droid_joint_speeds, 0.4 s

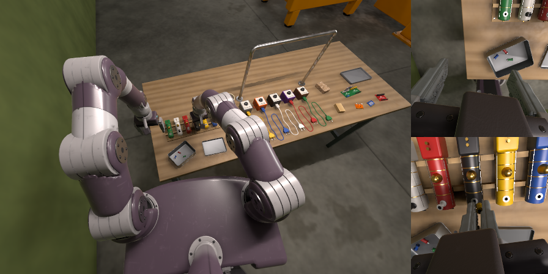R joints -17 77 21 43 0 32 0, 572 -35 92, 12 4 -99, 28 -96 0, 10. L joints 2 39 21 95 0 24 -2, 461 202 238, 0 0 -100, 0 -100 0, 94. Torso joints 900. Camera 9 -6 957, 47 -6 -88, -12 -99 0

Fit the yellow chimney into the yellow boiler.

[0.20, 0.08, -0.03, -0.04, -0.01, 0.01, -0.01, 1.00, 0.00, 0.00, 0.00, 0.00, 0.00, 0.00, -0.01, 0.00, 0.000]
